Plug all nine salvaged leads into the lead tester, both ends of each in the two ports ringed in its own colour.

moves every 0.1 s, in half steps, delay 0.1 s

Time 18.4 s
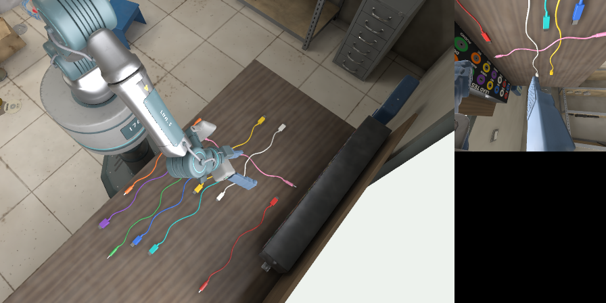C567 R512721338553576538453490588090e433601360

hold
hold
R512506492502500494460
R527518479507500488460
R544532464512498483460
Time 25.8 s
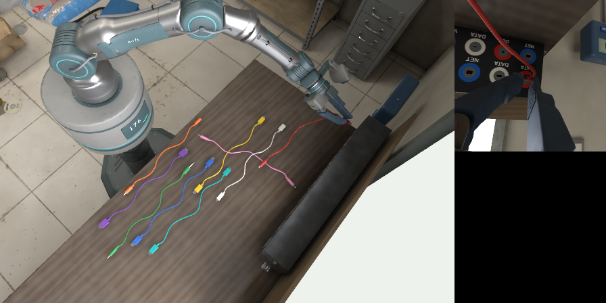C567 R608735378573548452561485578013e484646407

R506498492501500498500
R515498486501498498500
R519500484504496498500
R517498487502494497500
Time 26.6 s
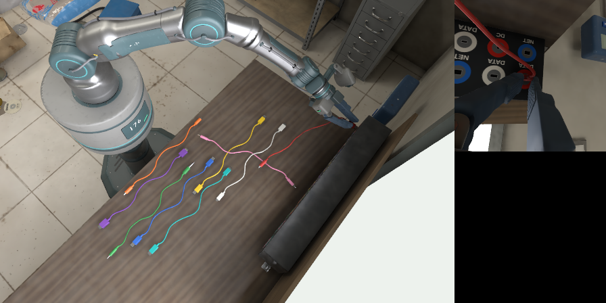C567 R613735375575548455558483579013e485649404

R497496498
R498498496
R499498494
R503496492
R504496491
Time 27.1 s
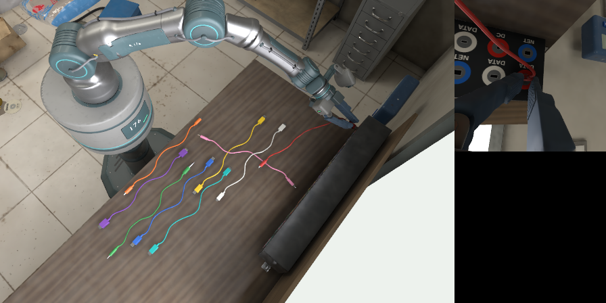C567 R613735374575548455558483579014e485650404

R507496490
R506496489
hold
R503496492
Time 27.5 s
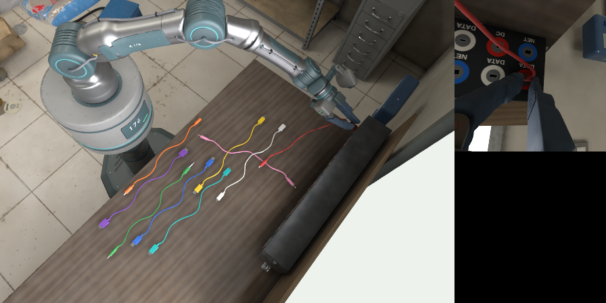C567 R614735374575549455559483579013e486651404

hold
R503496492500500497500
R506494489495500494500
R509494487491500488500
R511492485489500487500
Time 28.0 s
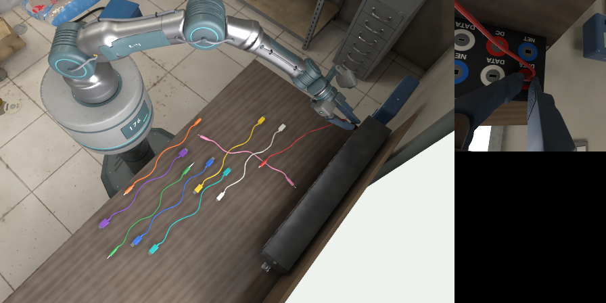C567 R615735373576546454558483580013e486652404

R513492485493500490500
R515494482
R519494479
R520494478
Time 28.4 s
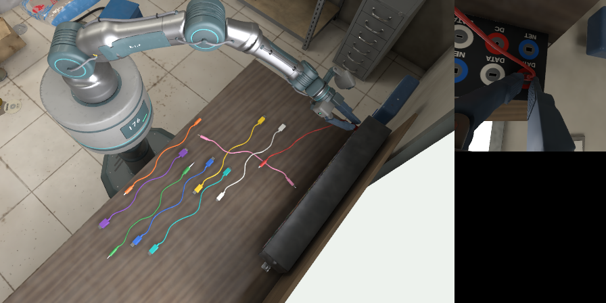C567 R615735373578542453558484580013e487654404

R519494479
R512496486
R505496493
R499496497
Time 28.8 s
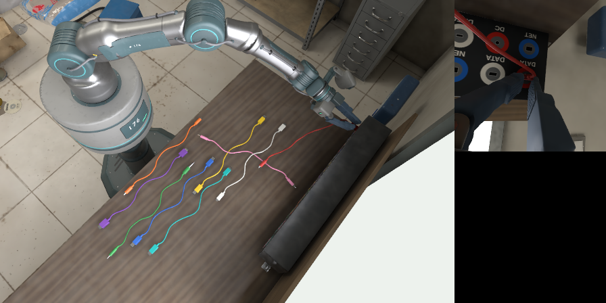C567 R615735373578541453558484580013e486653404

R496496499
hold
hold
R497498498506500506500
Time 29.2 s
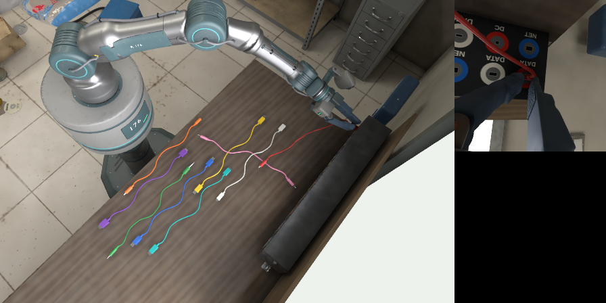C567 R615735373578540452557483580013e486653404

R498500496513500513510
R497500498509500511509
hold
hold
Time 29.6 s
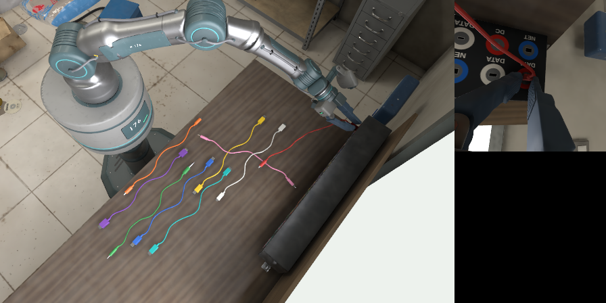C567 R615735373575548455559483579023e486651403

R497498498499502502500
R496506502486510512500
R495516506475516521500
R494522508480510517500
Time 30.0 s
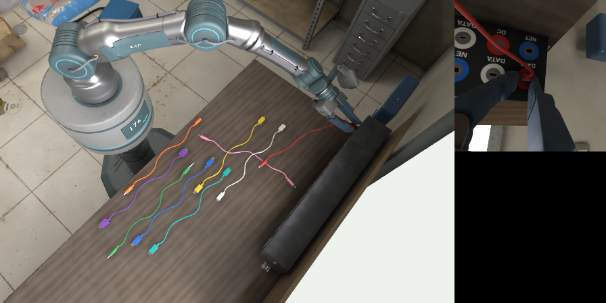C567 R615737373570549448563492577022e488658407

R492514500493504507500
hold
R495498497500500500478
hold
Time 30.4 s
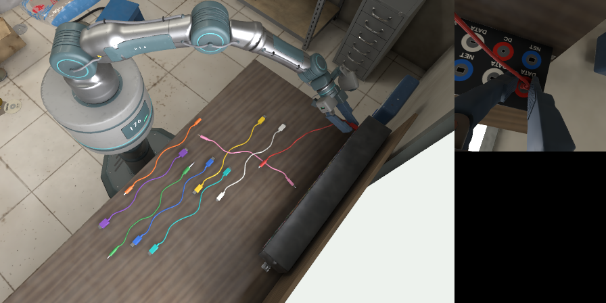C567 R614740373565550443566500575022e488661408

hold
R494496500
hold
R496496498503500503500
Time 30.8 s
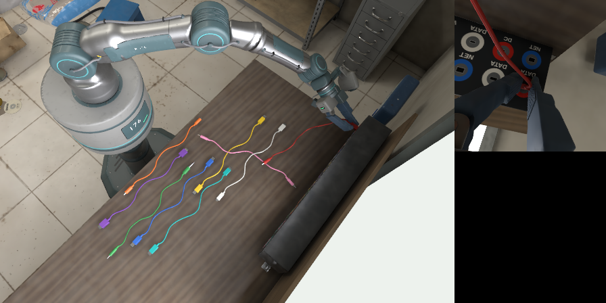C567 R614740373565550443566500575014e488661408

R499496496504500505500
R505496490
R511496485503500500500
R516496481
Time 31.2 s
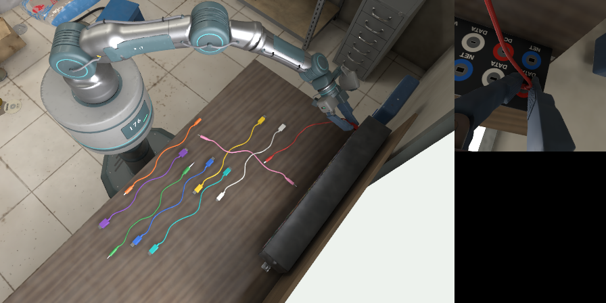C567 R614740373564552444566501575014e488662407

R520496477
R524496476499498498500
R526496475
R523496475499498496500
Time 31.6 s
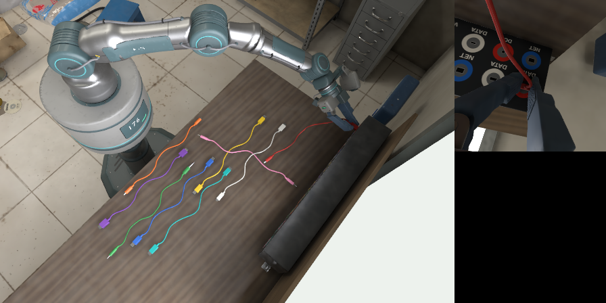C567 R615740373563553443566500575015e489664407

R518496479
R509496486
R502494493
R496496498499500498500
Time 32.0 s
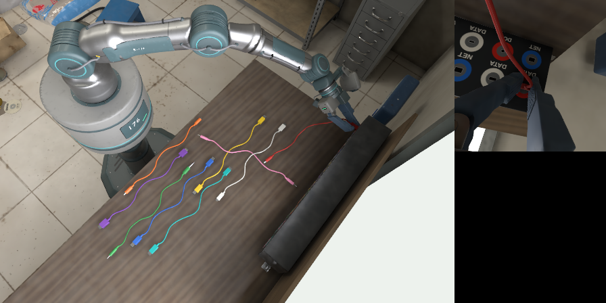C567 R615740373564552444566500575014e489662407

R490496501
hold
hold
R490494501500500500510
